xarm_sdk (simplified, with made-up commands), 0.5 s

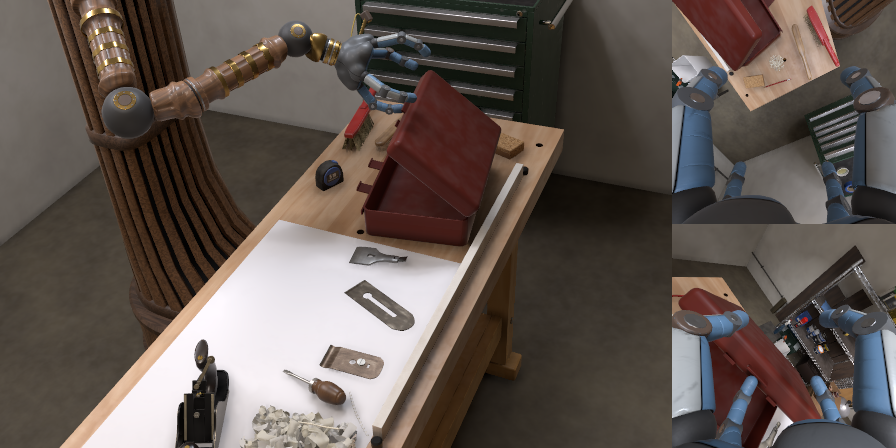R 822 -84 331, 85 32 -41, 35 -94 0, 135, tips 0 -77 178, 77 0 179, 0 77 179, -77 0 178. L 796 267 539, 1 -1 -100, -95 -30 0, 195, tips 0 110 179, 110 0 179, 0 -110 179, -110 0 179. Camera 1498 -1628 1215, -41 68 -61, 89 45 -9
right.set_servo_cartesian([821.7, -83.6, 331.1, -179.5, -65.9, 20.2])
right.set_gripper_position(586)
right.move_thumb(0.0, -77.2, 178.4)
right.move_index(77.2, 0.0, 178.8)
right.move_middle(0.0, 77.0, 178.8)
right.move_ring(-77.1, -0.4, 178.4)
left.set_servo_cartesian([796.3, 266.6, 538.5, -179.9, -0.8, -72.5])
left.set_gripper_position(850)
left.move_thumb(0.0, 109.7, 178.8)
left.move_index(109.7, 0.0, 178.8)
left.move_middle(0.0, -109.8, 178.8)
left.move_ring(-109.8, 0.0, 178.8)

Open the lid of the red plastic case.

right.set_servo_cartesian([924.9, -66.1, 391.9, -180.0, -66.0, 20.7])
right.set_gripper_position(588)
right.move_thumb(0.0, -77.4, 178.4)
right.move_index(77.5, 0.0, 178.4)
right.move_middle(0.0, 77.5, 178.4)
right.move_ring(-74.4, -0.3, 179.0)
left.set_servo_cartesian([796.4, 266.6, 538.7, -179.9, -0.9, -72.5])
